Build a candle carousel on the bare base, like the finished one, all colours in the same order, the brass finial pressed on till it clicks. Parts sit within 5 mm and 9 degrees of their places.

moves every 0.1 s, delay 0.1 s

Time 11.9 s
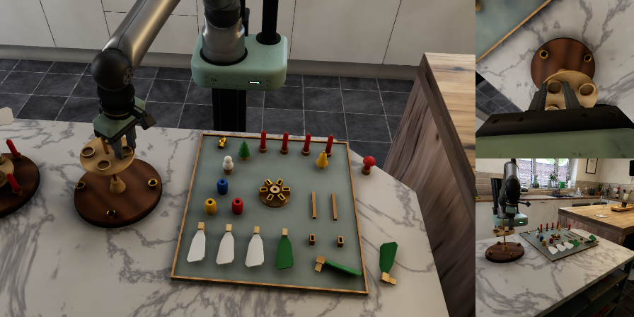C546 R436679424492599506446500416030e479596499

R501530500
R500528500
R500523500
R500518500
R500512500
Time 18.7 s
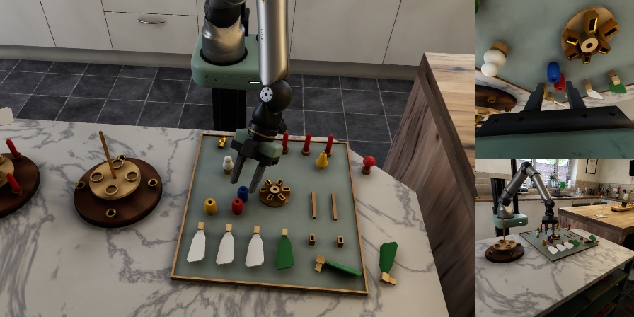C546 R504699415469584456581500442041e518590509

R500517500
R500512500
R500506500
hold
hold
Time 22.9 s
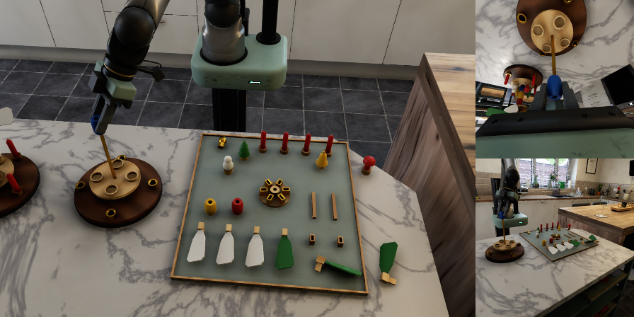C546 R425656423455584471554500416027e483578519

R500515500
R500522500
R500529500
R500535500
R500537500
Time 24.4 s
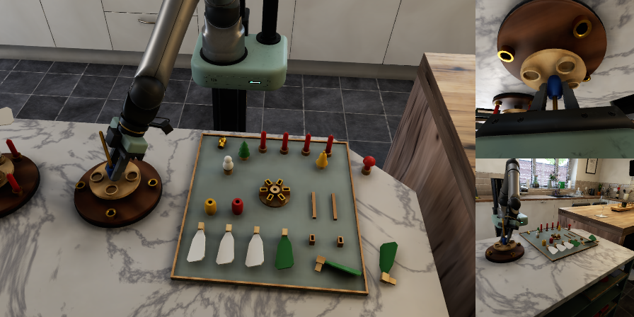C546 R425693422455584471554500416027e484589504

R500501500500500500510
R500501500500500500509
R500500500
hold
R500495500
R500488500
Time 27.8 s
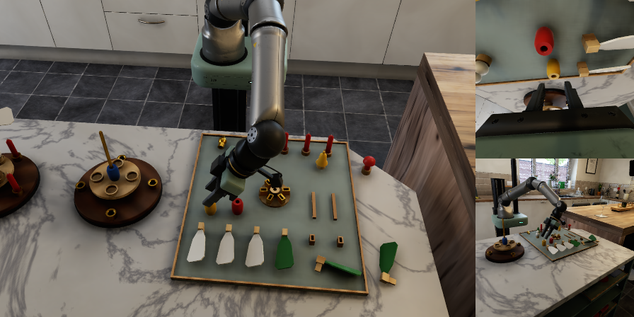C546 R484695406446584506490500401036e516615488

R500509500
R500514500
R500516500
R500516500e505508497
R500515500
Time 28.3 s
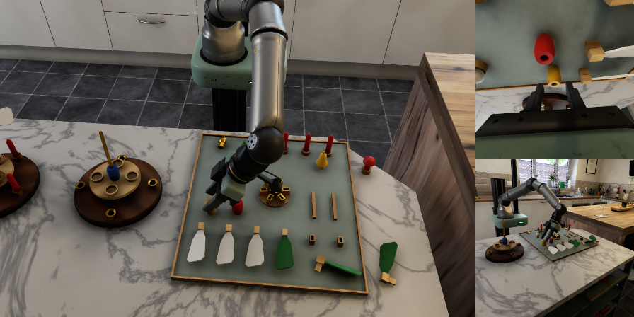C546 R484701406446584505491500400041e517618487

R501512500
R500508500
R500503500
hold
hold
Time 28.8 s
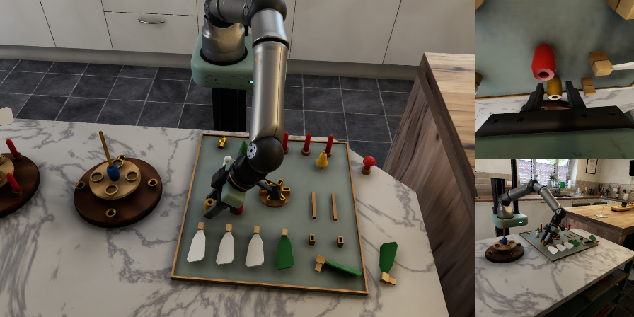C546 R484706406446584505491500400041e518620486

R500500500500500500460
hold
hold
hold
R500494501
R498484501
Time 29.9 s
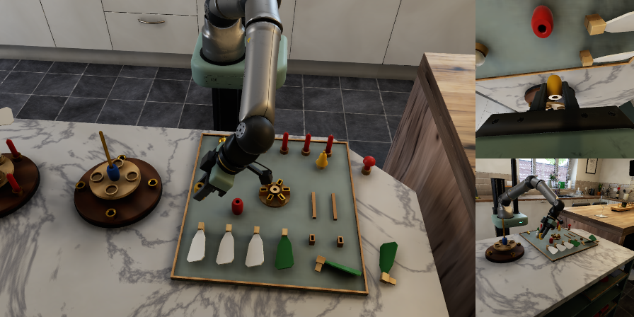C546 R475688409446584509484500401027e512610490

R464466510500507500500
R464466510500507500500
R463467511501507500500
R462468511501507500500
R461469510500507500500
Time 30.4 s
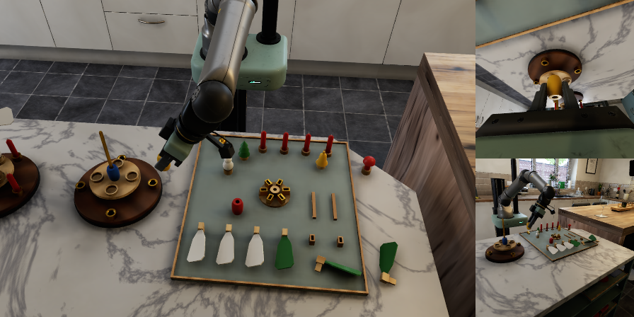C546 R455670415448584516471500404027e501602493

R461470511500507500500
R461470511500507500500e482498501
R461474511500507500500
R464479510500507500500
R469486509500506501500
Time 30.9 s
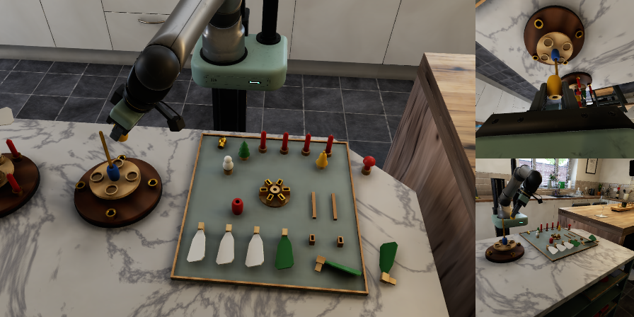C546 R433654421451584523458500409027e489601493

R477496507
R487502505
R495502502500500500500
hold
hold
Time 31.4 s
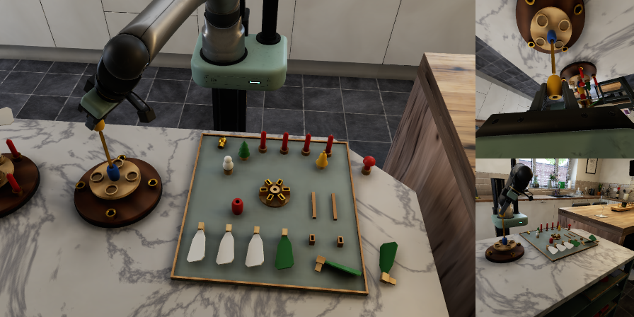C546 R424652424452584525454500411027e486601493

hold
hold
R500503500
R500507500
R501509500501500500500
R501509500
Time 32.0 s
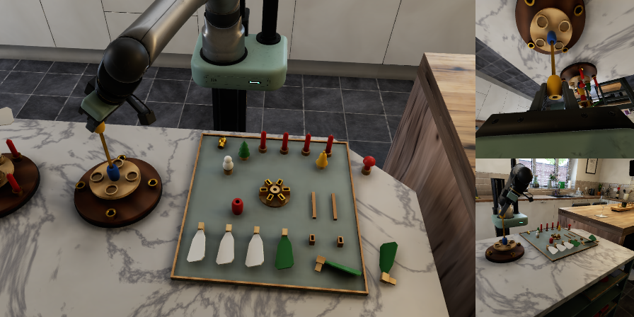C546 R424654424452584525454501411027e487602493

R500509500
R500509500
R500514500
R500521500
R500528500
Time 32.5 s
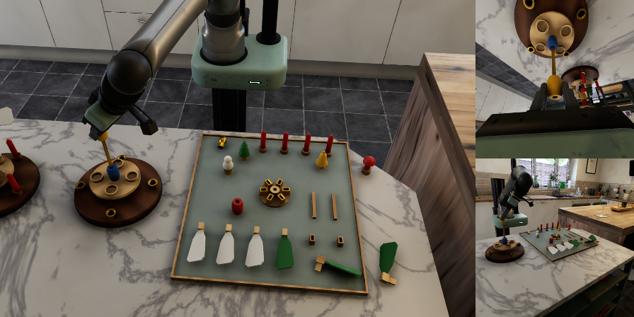C546 R424662424452584526454501411027e487603492

R500533500
R500533500
R500531500
R501526500
R501520500
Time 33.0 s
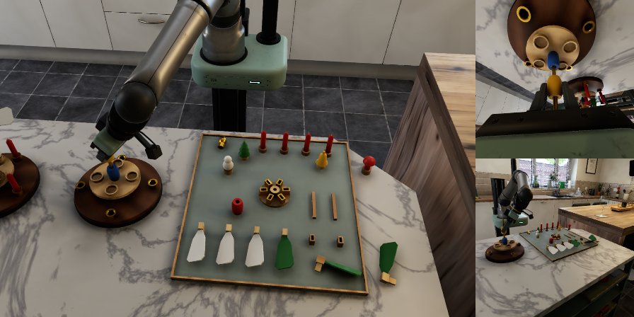C546 R424679424452584526454501411027e488607489

R500513500
R500508500
R500504500
hold
R500501500
hold
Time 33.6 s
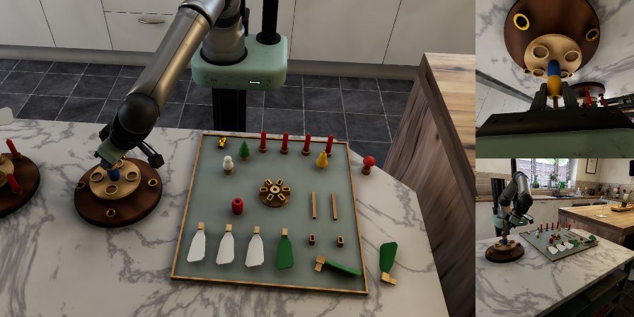C546 R425683424452584525454500411027e488608488

R500501500500500500514
hold
hold
hold
R500498500
R500492500
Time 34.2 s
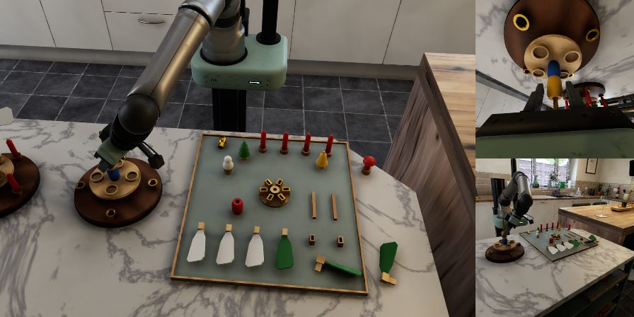C546 R425683424452584525454501411041e488608488

R500484500
R501480500
R506482499500501499500e504496503
R519489496498504497500
R532497493497507495500
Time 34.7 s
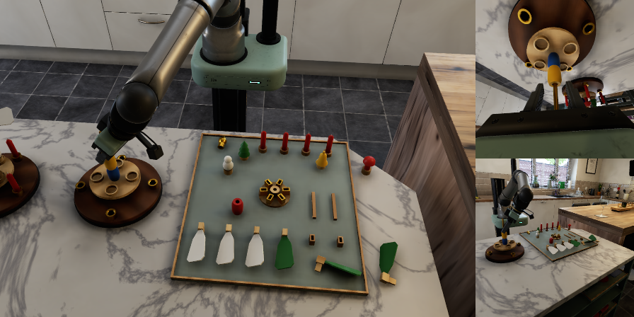C546 R427675423453585526453501412041e490606490

R542504492496510493500
R548510491494512491500
R550511489493512491500
R550512490493513491500
R551514489493513491500
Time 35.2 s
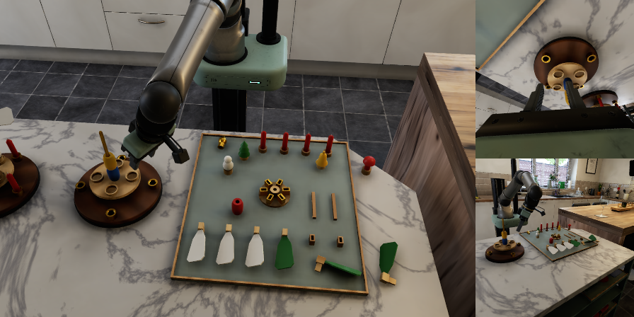C546 R452679418471593524436500423041e494606489

R550514489493513492500
R549514489492513492500
R549515489491513492500e517498503
R548515489491513493500
R549516488491512494500
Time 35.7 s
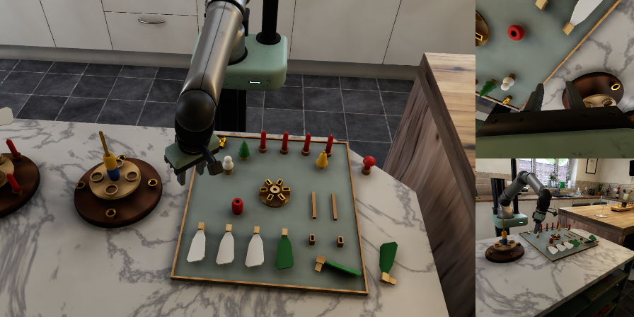C546 R479687412491599514419500442041e502606490

R544516489490512495500
R539515491491511495500
R529514493494507496500
R517512495497503498500
R508507498
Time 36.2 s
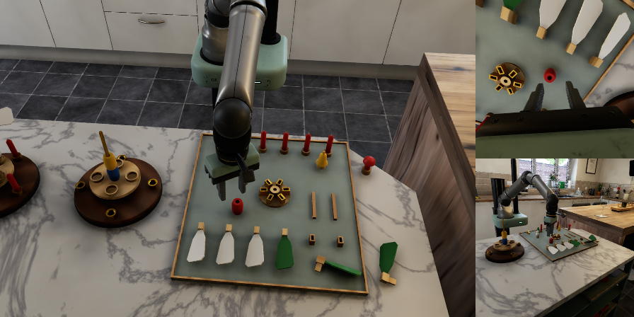C546 R500695407500600500409500458041e509606491

R503502500500500500500
hold
hold
R499506500
R499512500
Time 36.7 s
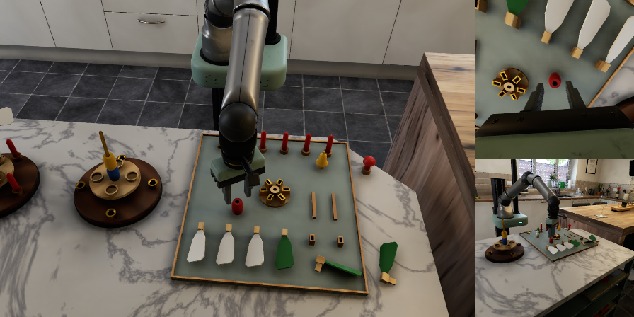C546 R501696407500600500409500458041e509607491

R500518500500501500500
R500519500
R500516500
R500511500
R500506500
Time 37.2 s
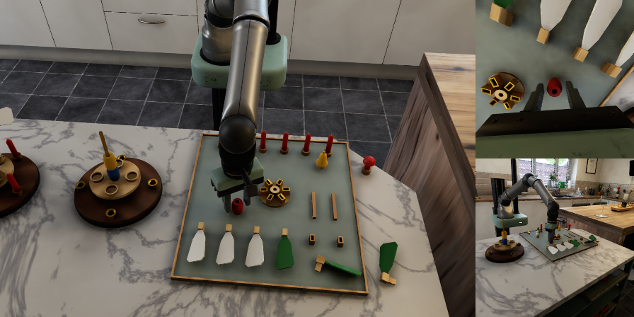C546 R501705407500600500409500459041e509610489

hold
hold
hold
R500499500500500500460
hold
hold
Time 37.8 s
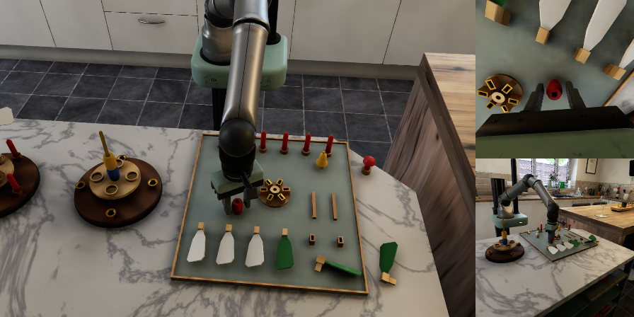C546 R501706407500600500409500459027e509611489

hold
R499496501
R497487501
R489478502500503500500
R477472504500508500500
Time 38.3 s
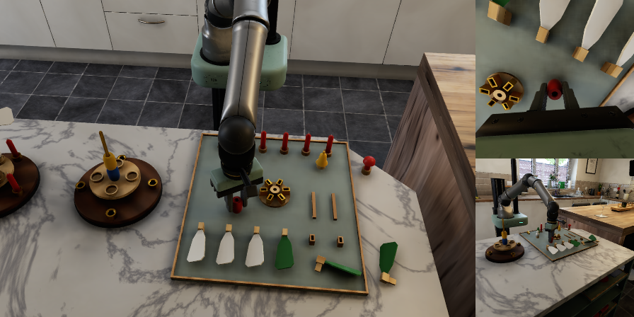C546 R500702407500600500409500460027e508608490

R468470507500512500500
R463468508501514500500e489485509
R460468508501515500500e489487508
R460470508500515500500
R459470509500514500500
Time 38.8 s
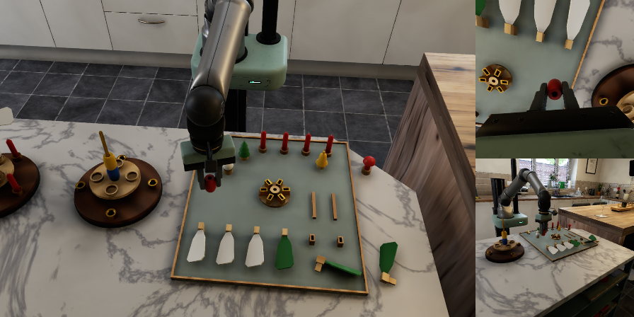C546 R481685411500600500401500483027e501599495

R460470509500514500500
R459471508500515501500
R459471508500514501500
R459471508500514500500
R458472509500514500500
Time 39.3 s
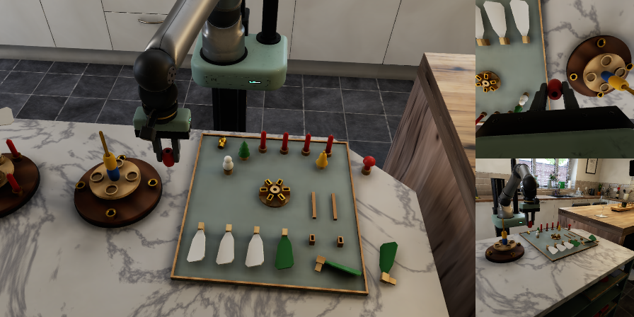C546 R458669416500600500401500511027e492595498

R458472509500514500500
R458473509500515500500
R458476509501515500500
R460481509500514500500
R467488507500510500500
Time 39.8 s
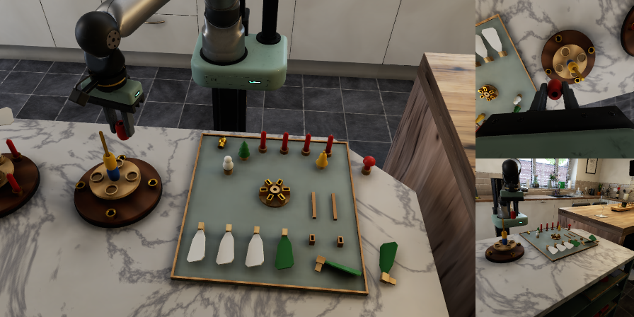C546 R435654421500600500408500539027e480595499

R476496506500506500500e489507497
R485502503
R495502501
hold
hold
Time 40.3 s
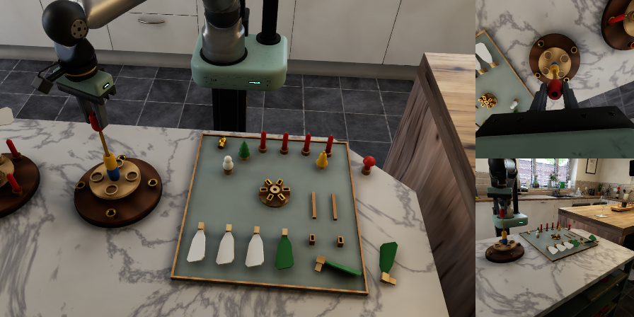C546 R425652423500600500411500546027e476597498

hold
hold
R500504500
R500507501
R501508501
R501508500
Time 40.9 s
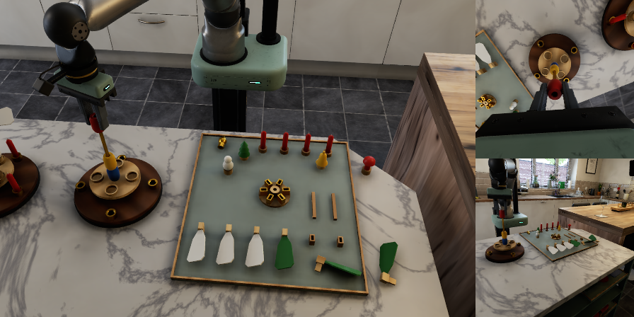C546 R426655423500600500411500546027e477597498

R500508499
R500510500
R500514500
R500518500
R500523500
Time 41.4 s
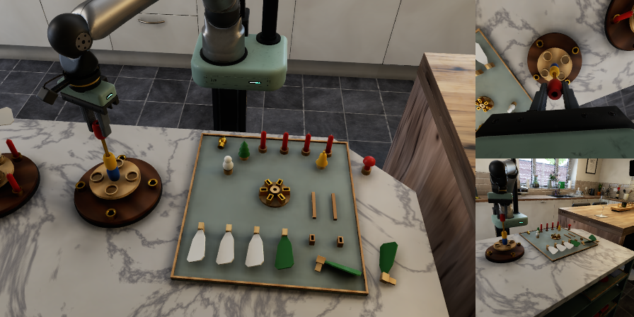C546 R426661423500600500411500546027e478598497

R500525500
R500523500
R500519500
R500512500
R500507500
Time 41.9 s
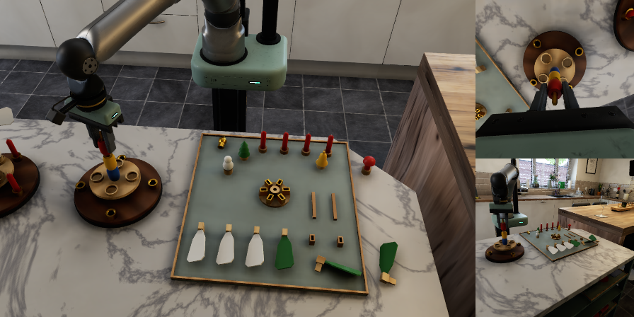C546 R426673423500600500411500546027e478600495

R500503500
R500501500
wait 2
R500501500499500500514
hold
R500501500500500500500
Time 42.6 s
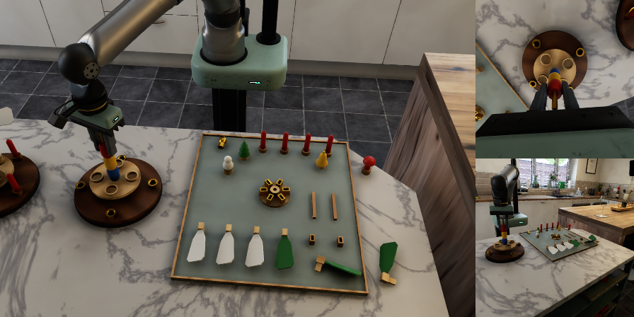C546 R426674423500600499411500546040e478599496

hold
R500495500
R500487500
R501481501
R503480503
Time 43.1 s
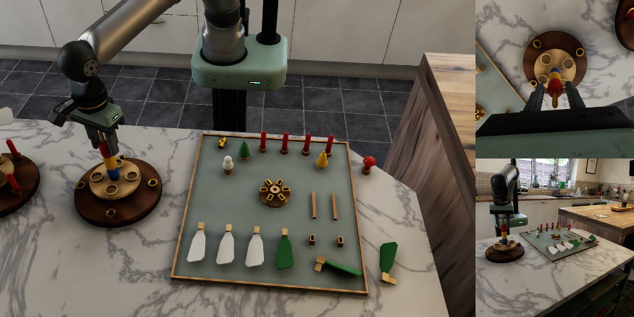C546 R426670423500600499411500546041e478598497

R511484509501502500500
R522491517502505499500
R532498524502506499500e527478518
R537505528502507499500e530477521
R541510527502507499500
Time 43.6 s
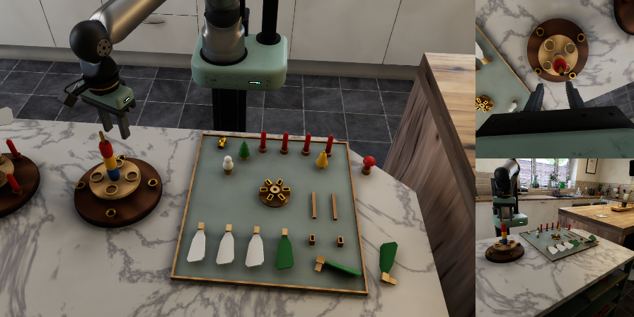C546 R437665432501600501415500552041e489588505

R542513524503507498500
R545515518503508498500
R546516512503508498500
R547518506502507498500
R547519501502507498500
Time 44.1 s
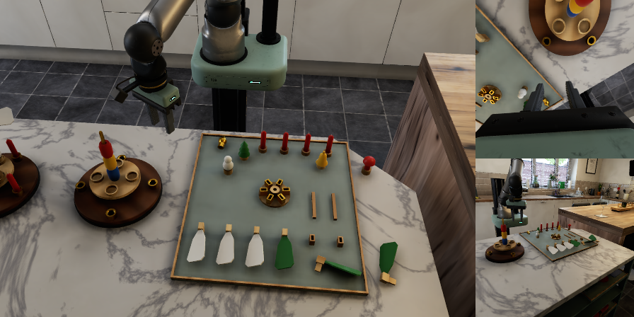C546 R462673442505600505423500564041e501582513

R547520498502507498500e521506498
R546521496502508498500
R544522496502508498500
R540522496502507498500
R532520496501505498500
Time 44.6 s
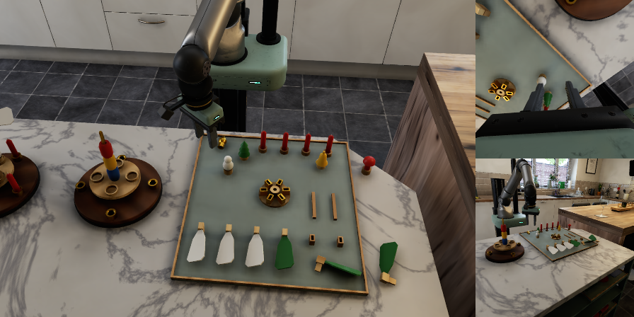C546 R487685441509599508433500575041e511586511

R522517497501503499500
R512511498
R505505499
hold
hold
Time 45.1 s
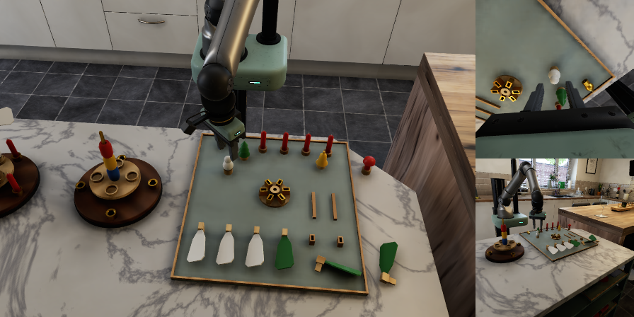C546 R496691440510599509437499577041e514589509

hold
R500504499499500500500
R500510499
R500517500
R500520500
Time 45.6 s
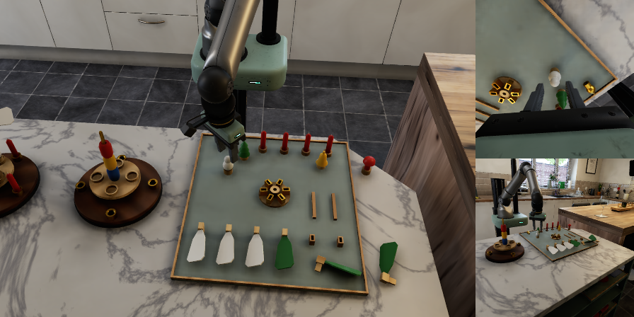C546 R496696439511599508436500577041e514590508

R500520500
R499518500
R500514500
R501509500e503505496
R500504500e503503498
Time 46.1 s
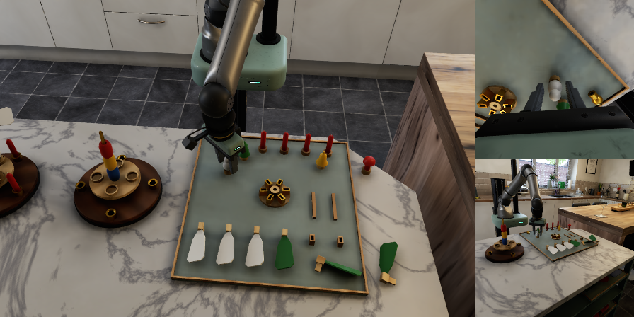C546 R496704439511599508437500577041e515594504

Re501501499
hold
hold
R500500500500500500460
hold
hold
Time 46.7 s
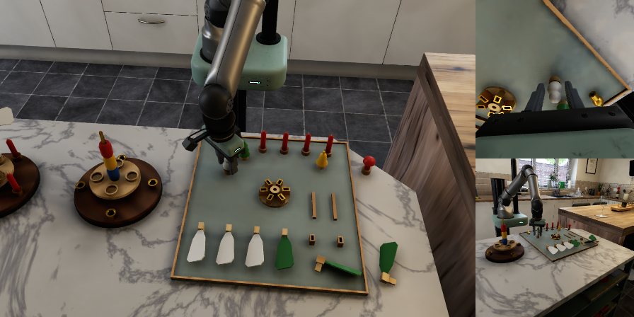C546 R495705439511599508436500577026e515594504

hold
R500498500
R499490500
R495481501500502500500
R483476504500506500500
R471476507500510499500
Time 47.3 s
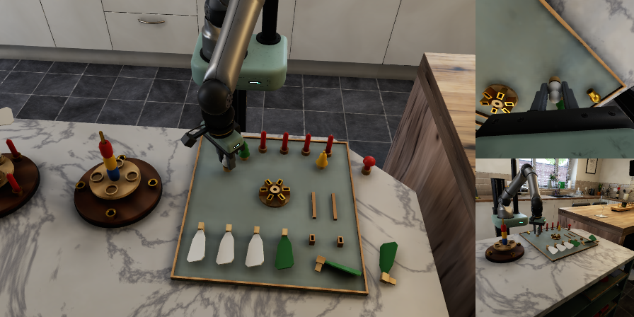C546 R494699440511599508438500579025e513590507

R461481509500512499500
R454485511500512500500
R450488511501513500500e483496500
R449491511501513500500e483499497
R449493509500513501500e481500496
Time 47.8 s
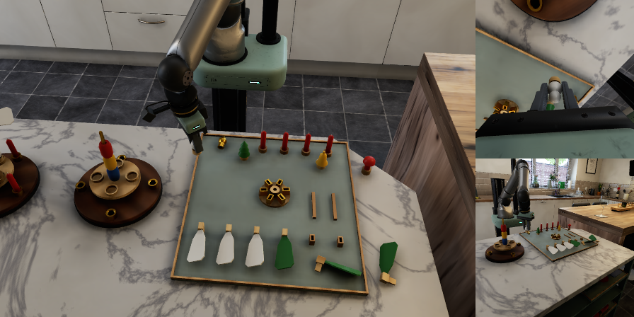C546 R470690445513599506459500591025e503587508

R448493508500513501500e480502494
R448494505500513500500e478506491
R448495502500513500500e476509488
R448495497500513500500
R449496491500512500500
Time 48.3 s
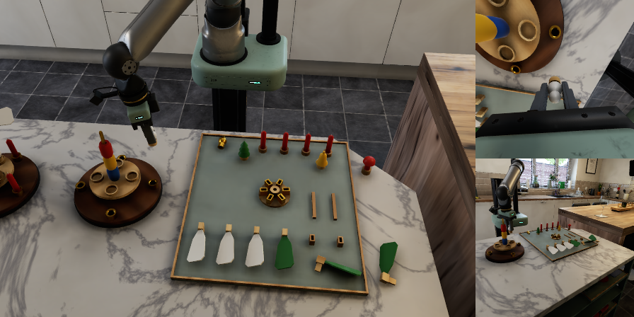C546 R441686448514599502483500598025e490590503

R451497484500513500500
R454497478500513501500
R461497473500513501500
R470497469499513500500
R485500466499512500500
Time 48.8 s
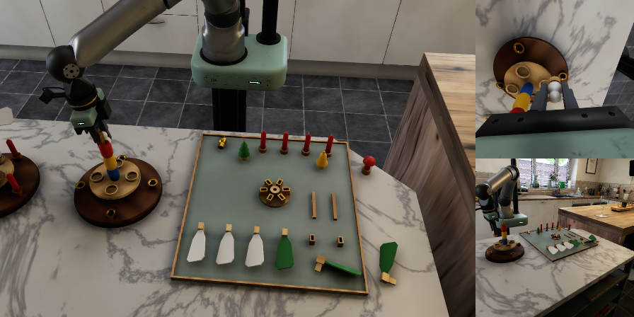C546 R416684437514599500508499600025e473604493

R498503465500511500500
R504508473500508500500
R505512483499504500500
R504508492
hold
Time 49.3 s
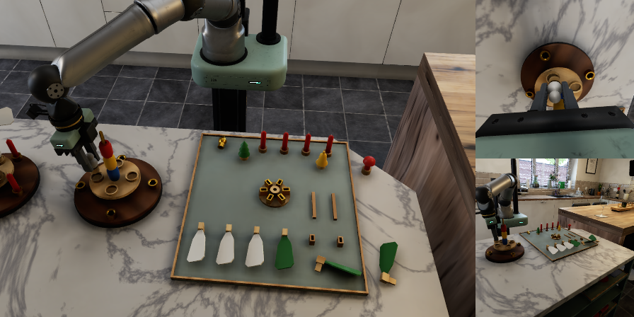C546 R415688423514599497522500597025e470614488

R500500500
hold
hold
R500503501
R499506501
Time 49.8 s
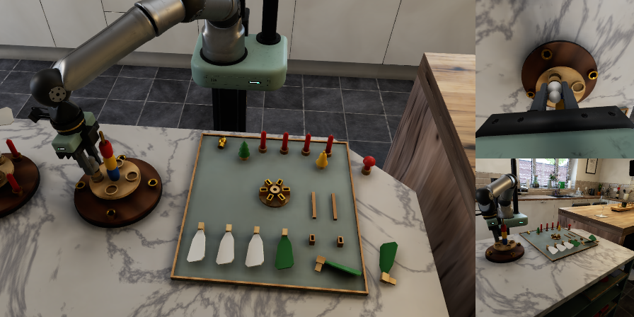C546 R415688423514599497522500598025e470614488

R500507500e504504498
R500508500
R500507500500500501500
R499505501
R500502500
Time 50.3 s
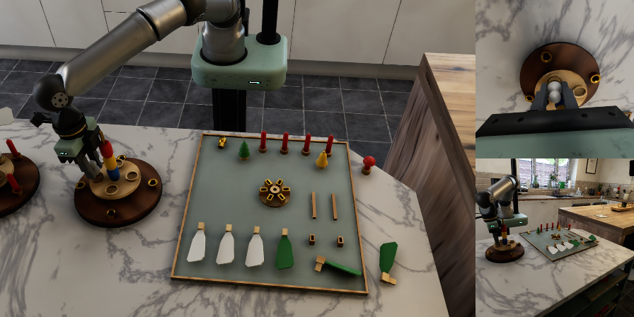C546 R415692423513599497522500598025e471615486

hold
R500500500
hold
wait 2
R500500500500500500519
hold
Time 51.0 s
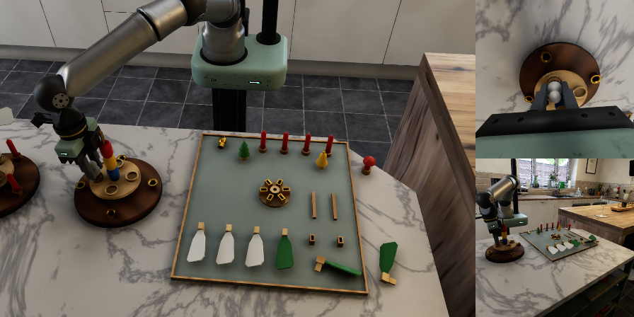C546 R415692423513599497522500598027e471615486

hold
hold
R500496500
R500487500
R500476500
R501465501
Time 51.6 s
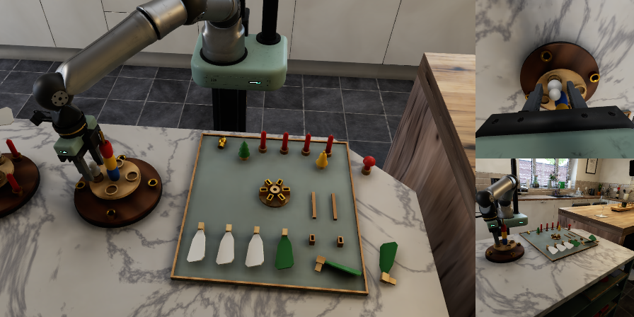C546 R415688423513599497522501598044e471613488

R502458501500498500500
R505457501500494501500
R508460501500490502500
R513464502501488503500
R516468503501488503500
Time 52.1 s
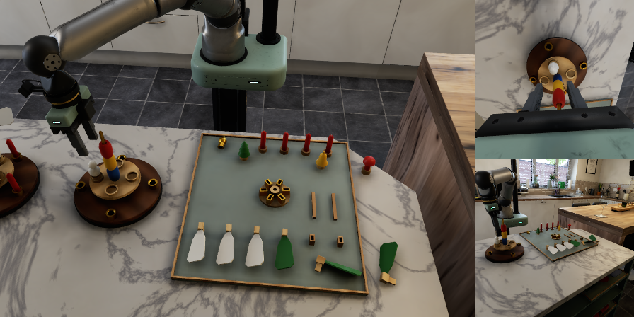C546 R418666424511599498511501599044e473605492

R520472503500488503500e518486507
R524477503500488503500e522485508
R530481503500488503500e524483510
R534484504500488503500e528481513
R539488505500488503500
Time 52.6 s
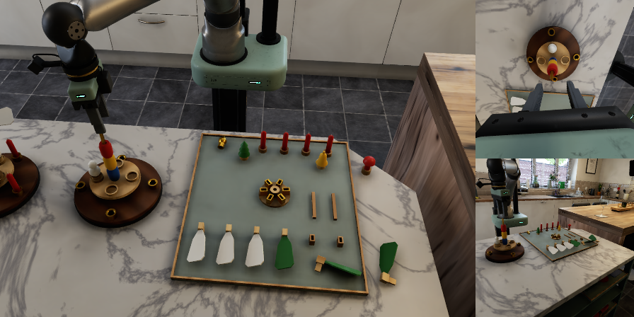C546 R431652425505600500488501599044e485596498

R544493505500488503500
R547498505499488503500
R548502505499488503500
R549506506500488502500
R550509505499488502500
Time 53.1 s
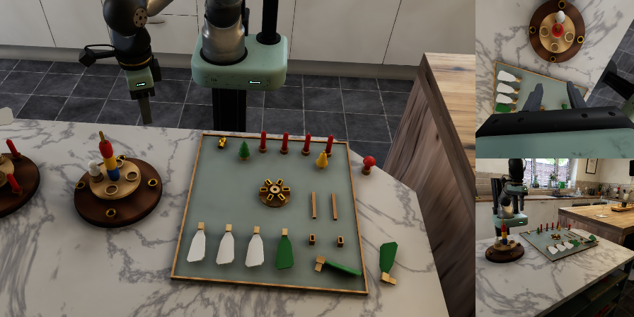C546 R457651428499600499465501594044e502586509

R550511505499488503500e527491519
R550512506499488503500e526493518
R551513505499488502500e522494518
R550512505499488502500e519495517
R550512505498488502500e518496516
